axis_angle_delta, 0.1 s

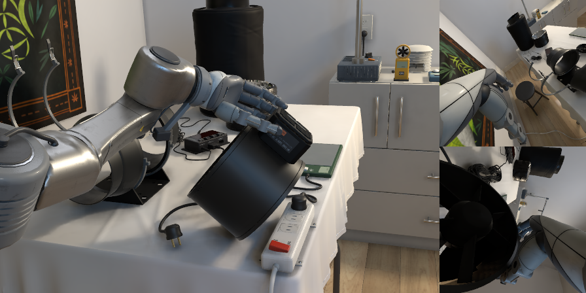R 678 -736 945, 17 -87 -46, 98 19 -1, 76, tips 10 -1 134, 26 91 135, 7 93 136, -11 90 132. L 635 -43 1139, 0 0 -100, -100 0 0, 104, tips 9 10 133, 25 -112 135, 6 -113 135, -11 -113 131. Camera -156 -943 1184, 89 33 -31, 33 -94 -5

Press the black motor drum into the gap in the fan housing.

right position: -0.3 1.3 0.5; rotation: -0.92 -0.30 -0.25 4.0; gripper: 6.2; thumb: 0.1 4.5 -0.4; index: -0.3 -2.7 -0.4; middle: -0.1 -1.5 -0.3; ring: 0.0 -0.6 -0.1
left position: 0.0 0.1 0.0; rotation: -0.65 -0.76 0.05 0.1
